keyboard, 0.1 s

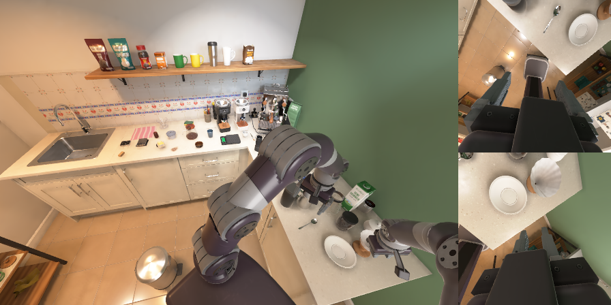R 581 684 177, 35 94 -2, 93 -35 -12, 30. L 317 564 325, 0 100 0, 67 0 -74, 94. Base. Head 48 42. Camera 944, 0 67 74, 100 0 0

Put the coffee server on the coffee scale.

R> d10 f14 w13 k1 q3 l2
